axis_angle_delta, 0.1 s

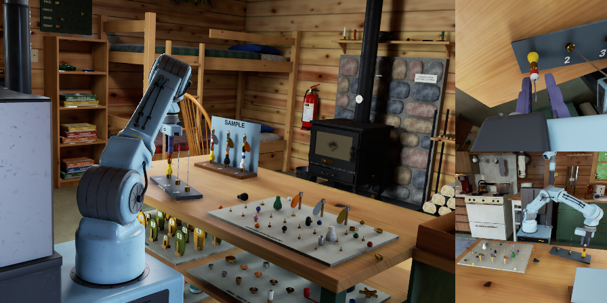R 520 442 119, 0 -1 -100, -27 -96 1, 21. Base. Camera -426 -871 432, 67 72 -19, 74 -67 6

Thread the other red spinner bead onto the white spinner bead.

position: 0.5 0.0 0.5
base: 0.0 0.0 0.0
